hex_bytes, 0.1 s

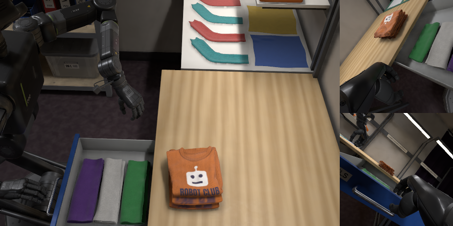R -468 1227 731, 70 71 -3, 71 -70 -2, 32, tips 15 24 124, 21 70 125, 4 70 126, -12 71 122, -27 73 109. L -172 1171 1073, -10 99 7, -83 -12 54, 29, tips 15 -25 124, 21 -69 125, 4 -69 125, -13 -70 122, -28 -72 109. Base. Camera 2009, 0 74 68, 100 0 0

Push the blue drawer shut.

8377BC838800800800AAF8008008008008008008008008008008008008008008007EB8158087F27F180DB09800800800800800800800800800800800800800800800800800800
